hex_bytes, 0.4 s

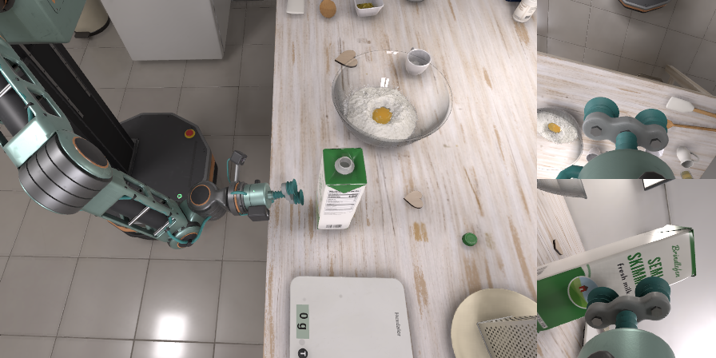R 21 624 288, 98 -22 -3, -22 -98 0, 40. L -94 383 742, 0 100 0, 4 0 100, 40. Camera 1562, -5 89 45, 100 6 0

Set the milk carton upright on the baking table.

8019D85927FE7EA7F4000800800800800800800000
